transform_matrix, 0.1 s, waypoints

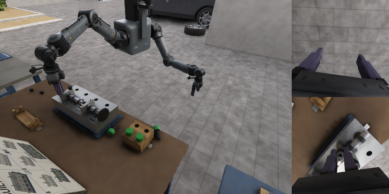R 264 -824 1029, 0 0 -100, -86 51 0, 22. L 615 183 667, 0 0 -100, 0 100 0, 94. Base. Camera 1066 -1024 1526, -53 59 -61, 74 67 1
right matrix: -0.513 -0.859 -0.001 0.264 -0.859 0.513 0.000 -0.824 0.001 0.001 -1.000 1.029; gripper: 0.022
left matrix: -1.000 0.000 0.000 0.615 0.000 1.000 0.000 0.183 0.000 0.000 -1.000 0.667; gripper: 0.094
base: 0.000 0.000 0.000

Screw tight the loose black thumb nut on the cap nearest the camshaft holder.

right matrix: -0.524 -0.852 -0.001 0.265 -0.852 0.524 0.000 -0.824 0.001 0.001 -1.000 1.030; gripper: 0.033
left matrix: -1.000 0.000 0.000 0.614 0.000 1.000 0.000 0.183 0.000 0.000 -1.000 0.667
